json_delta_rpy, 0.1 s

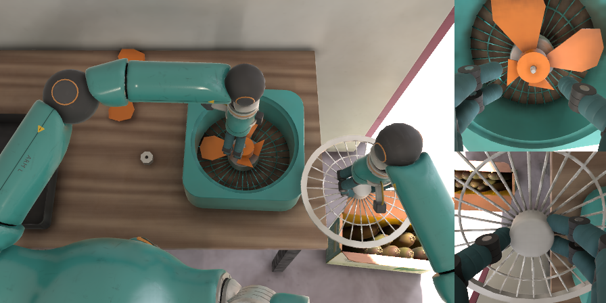R 340 -443 170, 0 -1 -100, -10 99 -1, 31, tips 0 -25 145, 12 23 146, -12 25 146. L 438 -184 135, -1 1 -100, 97 -22 -1, 52, tips 0 35 145, 12 -33 146, -12 -34 147. Base. Camera 22 -201 1156, 35 4 -94, 12 -99 0

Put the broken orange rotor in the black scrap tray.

{"right": {"grip": 0.13}, "left": {"position": {"x": 0.2, "y": -1.0, "z": -9.1}, "grip": 0.42}}
